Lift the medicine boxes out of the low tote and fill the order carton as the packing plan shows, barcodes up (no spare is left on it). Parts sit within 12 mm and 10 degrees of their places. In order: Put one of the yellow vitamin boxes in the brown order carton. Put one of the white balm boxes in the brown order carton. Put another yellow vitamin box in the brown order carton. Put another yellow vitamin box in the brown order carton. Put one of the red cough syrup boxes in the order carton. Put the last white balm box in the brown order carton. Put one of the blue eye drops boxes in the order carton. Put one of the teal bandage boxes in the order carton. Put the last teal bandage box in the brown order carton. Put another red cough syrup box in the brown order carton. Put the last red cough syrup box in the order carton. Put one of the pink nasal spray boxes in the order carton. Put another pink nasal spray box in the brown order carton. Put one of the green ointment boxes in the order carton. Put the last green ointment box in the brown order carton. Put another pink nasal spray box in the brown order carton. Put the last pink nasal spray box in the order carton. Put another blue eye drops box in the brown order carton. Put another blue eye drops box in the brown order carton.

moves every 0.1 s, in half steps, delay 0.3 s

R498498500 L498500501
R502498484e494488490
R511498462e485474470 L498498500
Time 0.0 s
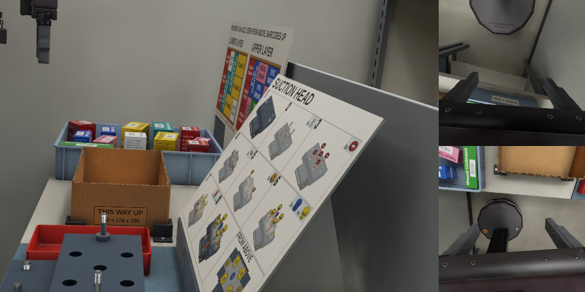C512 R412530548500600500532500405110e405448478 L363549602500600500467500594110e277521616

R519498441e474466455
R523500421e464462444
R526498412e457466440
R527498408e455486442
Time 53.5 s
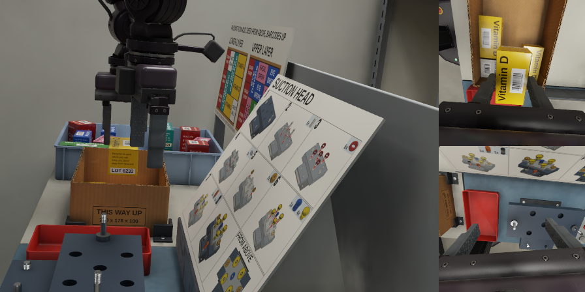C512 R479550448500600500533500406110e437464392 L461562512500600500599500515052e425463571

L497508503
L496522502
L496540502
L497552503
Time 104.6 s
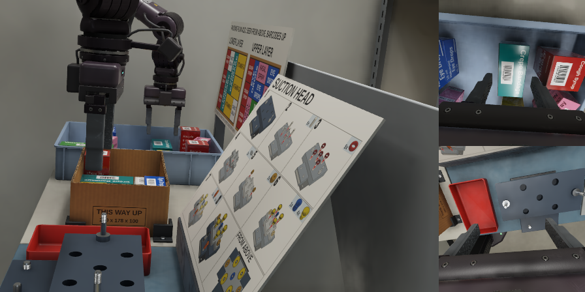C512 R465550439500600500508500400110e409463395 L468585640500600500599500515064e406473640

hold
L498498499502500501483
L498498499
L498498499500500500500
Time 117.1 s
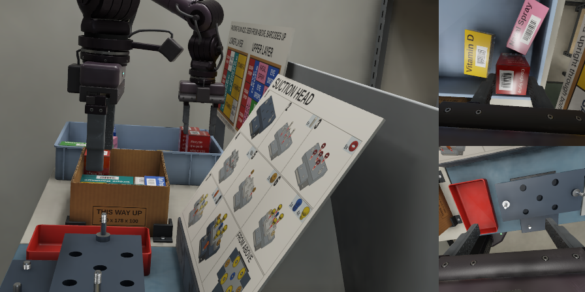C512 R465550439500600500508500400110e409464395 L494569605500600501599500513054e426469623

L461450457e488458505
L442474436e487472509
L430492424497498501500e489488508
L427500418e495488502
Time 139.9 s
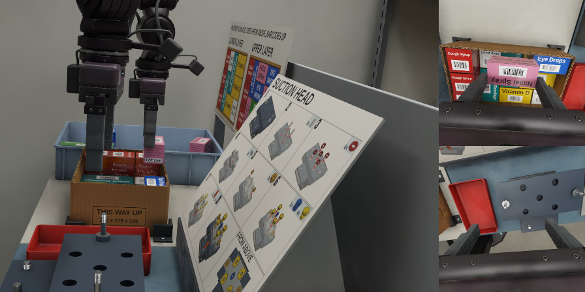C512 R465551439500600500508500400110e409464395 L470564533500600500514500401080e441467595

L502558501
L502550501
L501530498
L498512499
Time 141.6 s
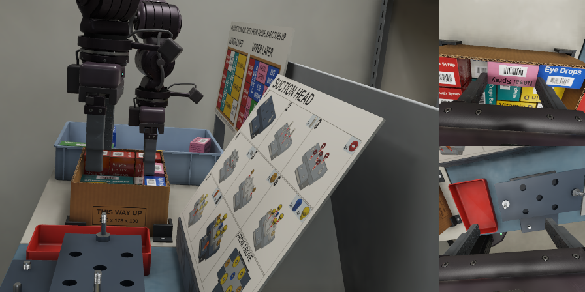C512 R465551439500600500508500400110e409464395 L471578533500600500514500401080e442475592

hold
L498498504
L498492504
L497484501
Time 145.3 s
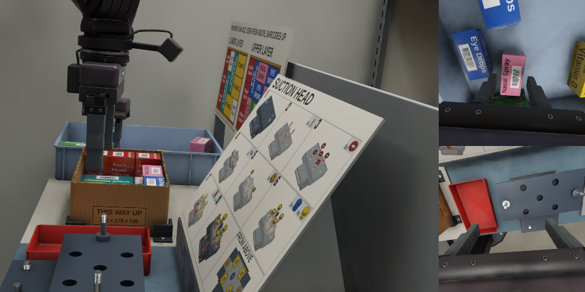C512 R465550439500600500508500400110e409464395 L435588606500600500599500489050e389476647

L498508499
L498516499
L498522499
L498524499
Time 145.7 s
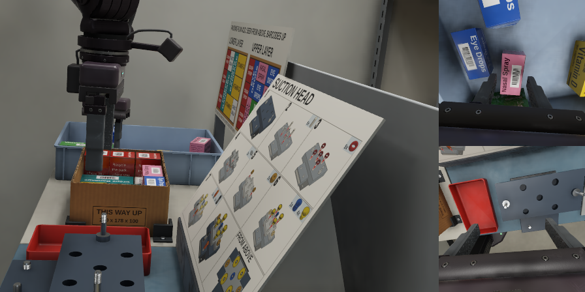C512 R465550439500600500508500400110e409464395 L435589606501600500599499489050e389477647

L497516501
hold
hold
L498498499500500500483
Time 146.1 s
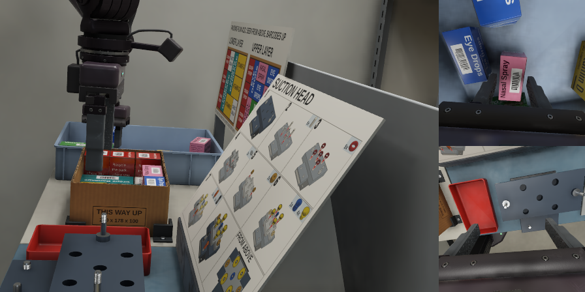C512 R465550439500600500508500400110e409464395 L435593606500600500599500489050e391478646

hold
hold
hold
hold
hold
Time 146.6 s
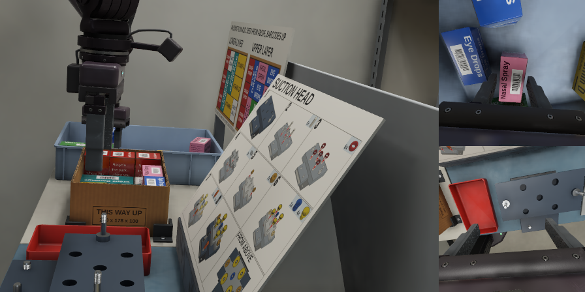C512 R465550439500600500508500400110e409464395 L435593606500600500599500489040e391478646

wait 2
L498480499
L498458499
L497434501
L497416501e479472506
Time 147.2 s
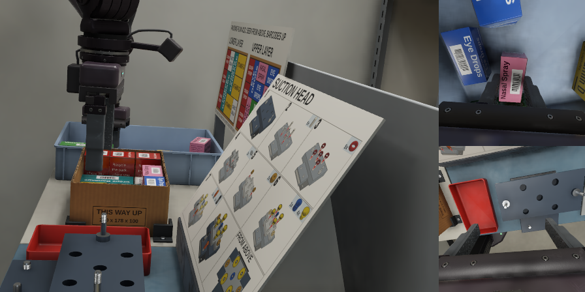C512 R465550439500600500508500400110e409464395 L435593606500600500599500489038e391478646

L496410498
L498414495499504502500
L502432474499514502500
L508452448502524501500
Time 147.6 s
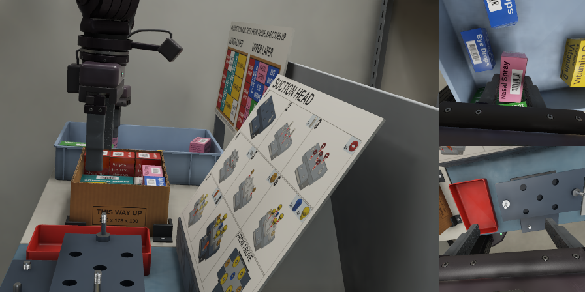C512 R465550439500600500508500400110e409464395 L435575606501600500599499489038e384472648

L514474422502532501500
L515490405500536500500
L514498398500536500500
L513500400500536500500e601494447
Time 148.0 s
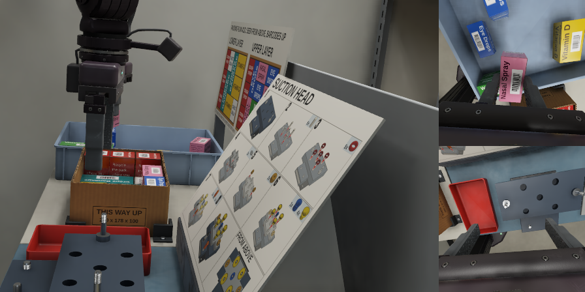C512 R465550439500600500508500400110e410464395 L437564595500600500596500472038e391470647

L513502400498538499500e600494437
L515502401498538499500e591488431
L515500401498536499500e588480420
L514500402500536500500
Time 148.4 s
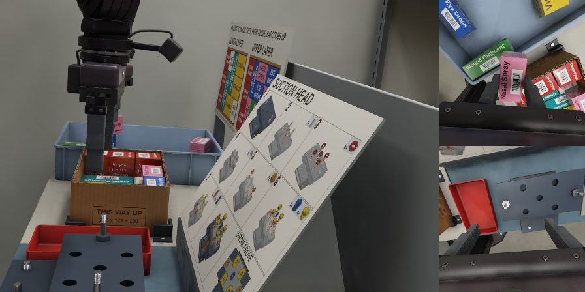C512 R465551439500600500508500400110e409464395 L441564573500600500584500446038e413469635

L514500402500536500500
L512502401500536500500
L512500401498536499500
L512500401498536499500e542502405
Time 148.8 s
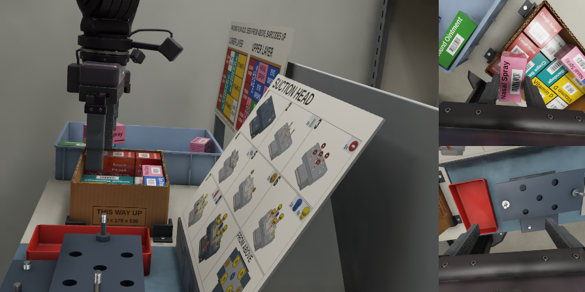C512 R465551439500600500508500400110e409464395 L444565553500600500568501427038e427467622

L513500404500536500500e536494404
L515500405498538499500
L514502407498536499500
L512502412500532500500
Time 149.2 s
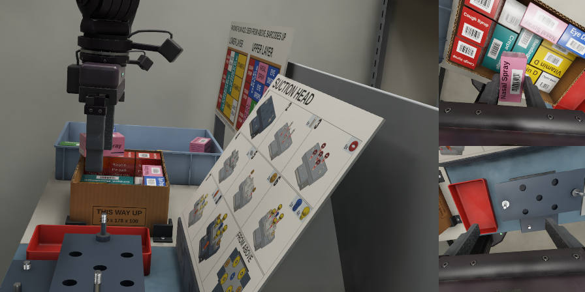C512 R465551439500600500508500400110e409464395 L447565531500600500545501411038e439468601

L508498433501526498500
L505498458499516497500
L502498481498508499500
hold
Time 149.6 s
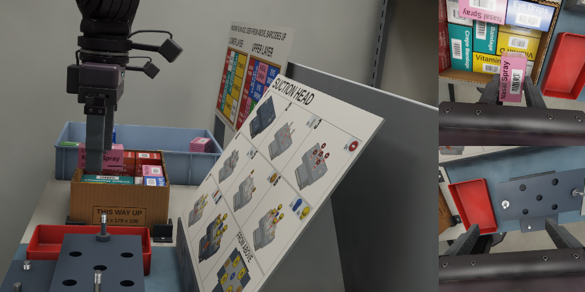C512 R465551439500600500508500400110e409463395 L451566509500600501518501402038e444468576

hold
hold
hold
hold
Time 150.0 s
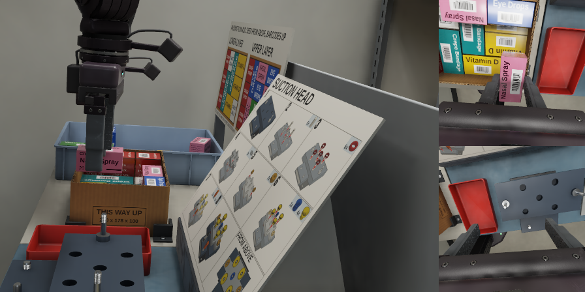C512 R465550439500600500508500400110e410463395 L451565506500600500514500401038e444468574

hold
L496498505
hold
hold
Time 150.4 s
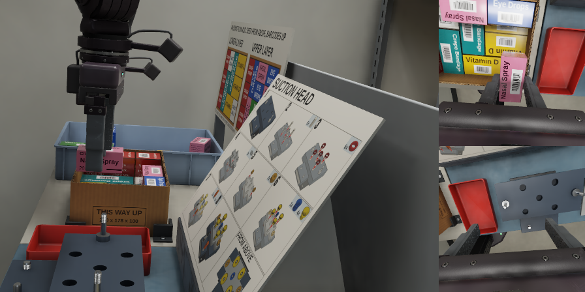C512 R465551439500600500508500400110e409463395 L451566506500600500514500401038e444468574

hold
hold
L496510503
L497524505
L496550505
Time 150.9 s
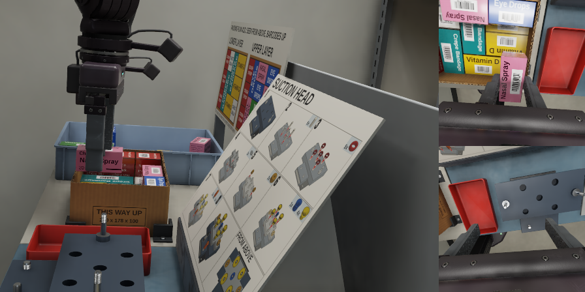C512 R465551439500600500508500400110e410463395 L451565506500600500514500401038e444468574

L494568504
L495556502
L495534502498500499514
L496516503498500499506
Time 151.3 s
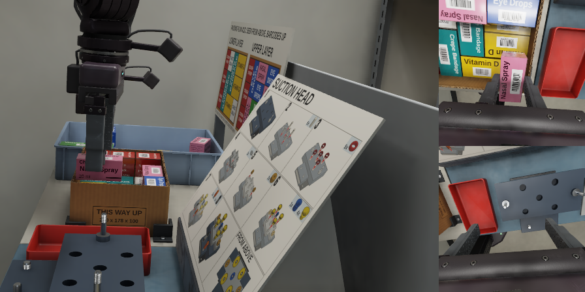C512 R465551439500600500508500400110e410463395 L450574507499600500514500401038e444474573

hold
hold
L497496501
L498486499
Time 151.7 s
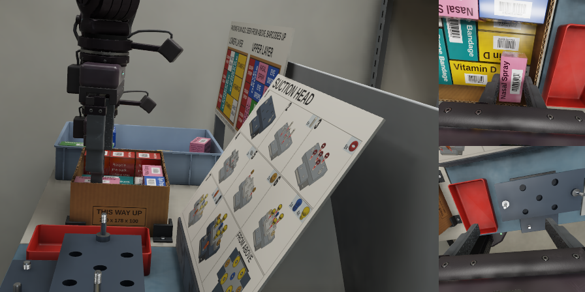C512 R465551439500600500508500400110e409463395 L450581507500600500514500401039e444477572

L497476505
L493482528
L490494553e501486538
L488498565
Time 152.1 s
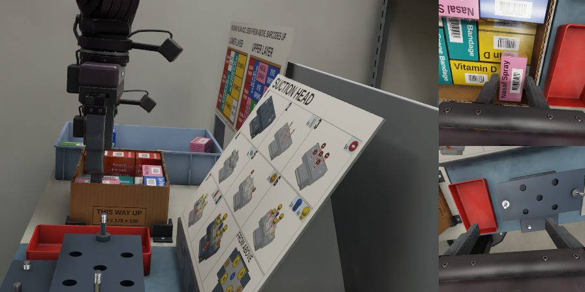C512 R465551439500600500508500400110e409463395 L450580507500600500515500401044e444476573

L488502561500500500500
L493520537
L497534510
L500524491
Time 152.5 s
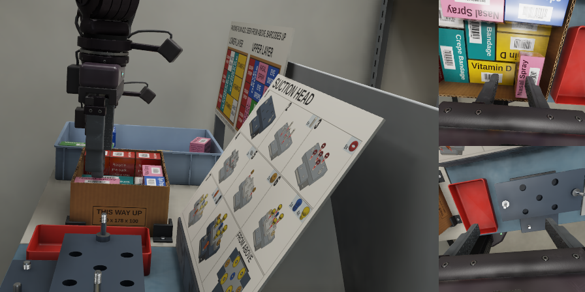C512 R465550439500600500508500400110e409464395 L448578518500600499515499401044e443473584

L501508485
L501500485
L499498488
L497498492
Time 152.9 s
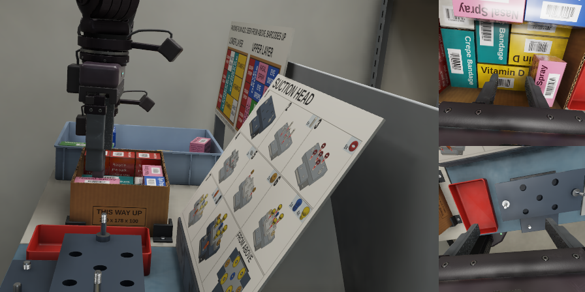C512 R465551439500600500508500400110e409464395 L448583519500600500515500401044e443476583

L498498495
hold
hold
hold
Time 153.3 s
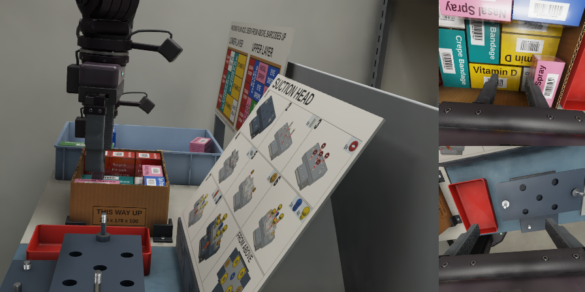C512 R465551439500600500508500400110e409464395 L449583516500600500514500401044e443477581

L497486505
L498474508
L499468506
L495468506500500500506
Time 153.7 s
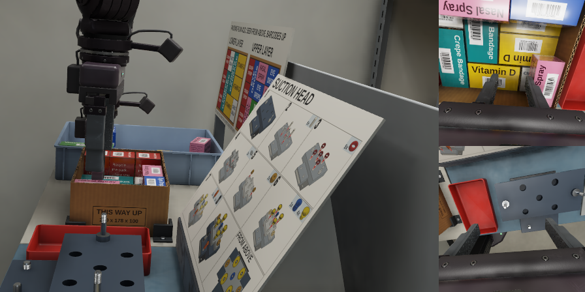C512 R465551439500600500508500400110e409464395 L449583516500600500515500401044e443477581

L489464528
L483462558
L474474585
L468488602500502500500e474476590
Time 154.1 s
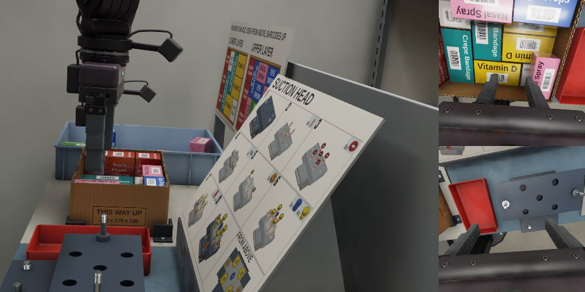C512 R465551439500600500508500400110e409464395 L448577517500600500515500401044e443473583

L465496608
L468498607
L468500607
L468500607
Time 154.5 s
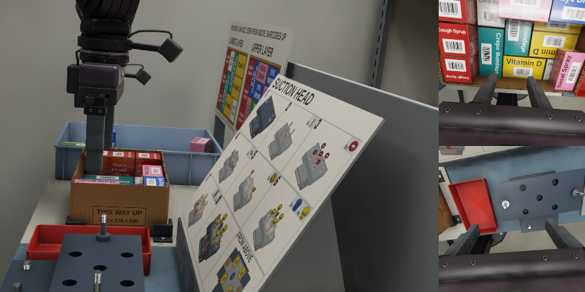C512 R465551439500600500508500400110e409464395 L443571537500600500514500401050e437466606

L465500608502502501500
L465500608
L465502608e393516588
L465508603e381532580
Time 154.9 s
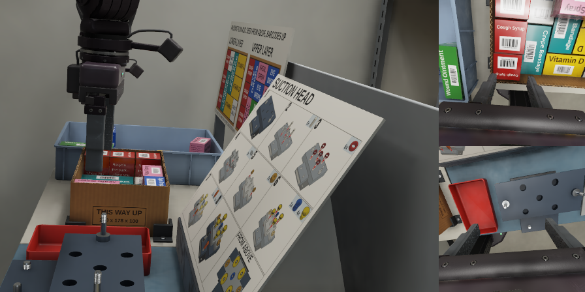C512 R465551439500600500508500400110e409464395 L437571558500600499514499401050e427465622

L471524586e403530553
L481534562e437524529
L489528532e468522511
L497516510
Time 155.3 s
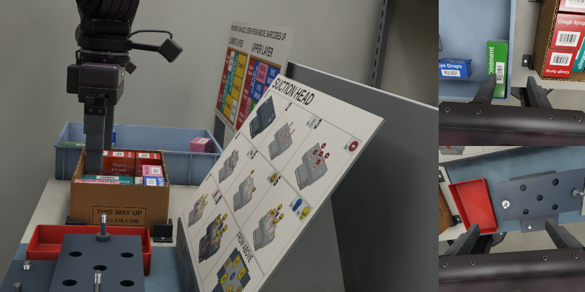C512 R465550439500600500508500400110e409464395 L430572581500600500513500401050e403469642

L500506500
L498500499500502500500
hold
hold
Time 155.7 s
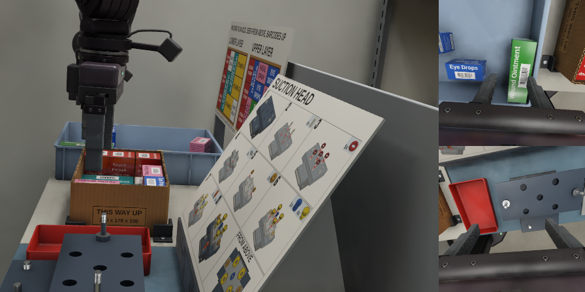C512 R465551439500600500508500400110e410464395 L427578590500600500513500401050e394473646

L496504503494498499500
L496510503487498498500
L497514501483500498500
L499514497481500498500
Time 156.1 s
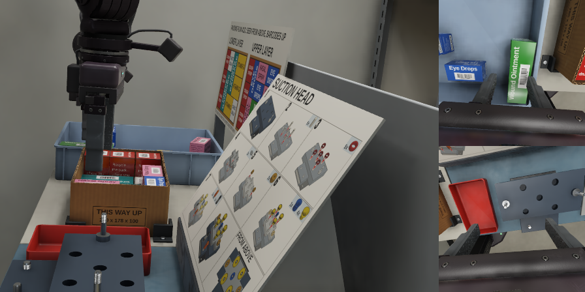C512 R465550439500600500508500400110e409464395 L427578590500600499512499401050e392473646

L499516497
L498516499496500498500
L498508499498500499500
L499504502
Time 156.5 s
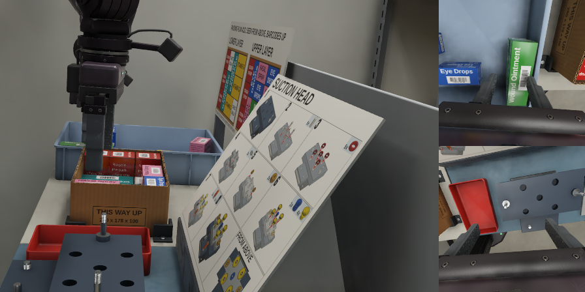C512 R465550439500600500508500400110e409464395 L427581590501599488512488401050e386474648

L504504506
L511504514
L515502519
L516504521
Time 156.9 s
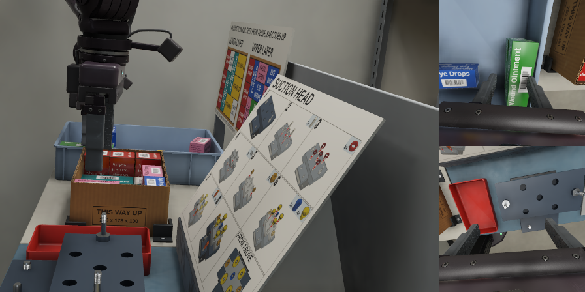C512 R465550439500600500508500400110e410464395 L427582590502599486512486402050e385474648

L514504518
L512502517
L507502512
hold
